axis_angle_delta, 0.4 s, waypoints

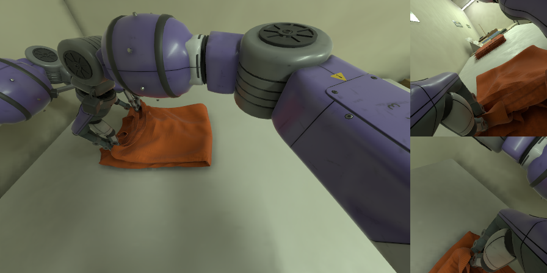R 435 256 861, 3 -17 -98, -12 98 -18, 0, tips 15 37 125, 22 52 126, 3 53 125, -13 47 122. L 600 249 865, 7 -32 -94, -19 92 -33, 0, tips 15 -36 125, 21 -50 126, 8 -50 125, -12 -47 122. Base. Head 0 49. Camera 201 0 1162, 66 0 -75, 0 -100 0

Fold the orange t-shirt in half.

right position: 0.0 0.4 0.0; thumb: 0.2 1.1 -0.6; index: -0.1 0.0 -0.2; middle: 0.1 0.6 -0.1; ring: -0.1 1.5 0.1
left position: 0.0 0.4 0.1; rotation: 0.93 0.36 -0.03 1.3; thumb: 0.1 -1.1 -0.5; index: -0.1 0.0 -0.2; middle: -0.3 -0.6 -0.1; ring: -0.1 -1.5 0.1
base: 0.0 0.0 0.0
head: 0.0 -0.1
